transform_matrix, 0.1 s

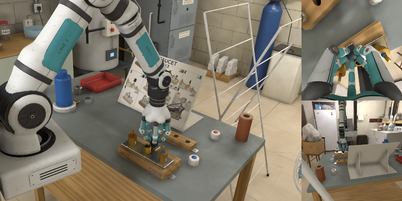R 533 23 945, 0 0 -100, -97 -26 0, 26, tips 0 -21 147, 20 -6 147, 12 17 146, -12 17 145, -20 -7 145. Base. Camera -124 -728 1609, 57 69 -45, 79 -61 6
matrix: 0.257 -0.966 0.002 0.533 -0.966 -0.257 -0.003 0.023 0.004 -0.001 -1.000 0.945; gripper: 0.026; thumb: 0.000 -0.021 0.147; index: 0.020 -0.006 0.147; middle: 0.012 0.017 0.146; ring: -0.012 0.017 0.145; little: -0.020 -0.007 0.145
base: 0.000 0.000 0.000

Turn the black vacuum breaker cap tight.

matrix: 0.263 -0.965 0.003 0.532 -0.965 -0.263 0.000 0.023 0.001 -0.003 -1.000 0.944; gripper: 0.027; thumb: 0.000 -0.022 0.147; index: 0.021 -0.006 0.147; middle: 0.012 0.018 0.146; ring: -0.013 0.017 0.146; little: -0.021 -0.007 0.145
